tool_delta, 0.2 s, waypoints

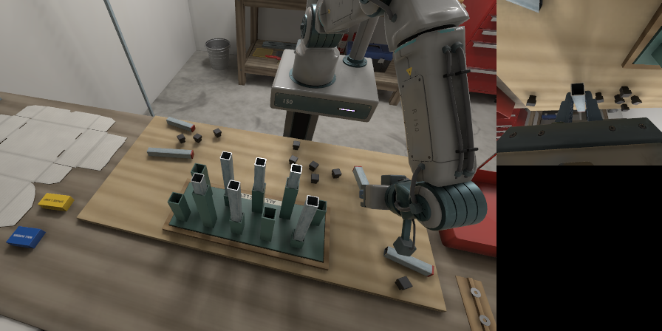R 292 487 304, 2 82 58, -100 -2 5, 19. Base. Camera 559, -1 77 63, 100 1 0

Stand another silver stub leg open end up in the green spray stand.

R437594439501532505481 B500500500
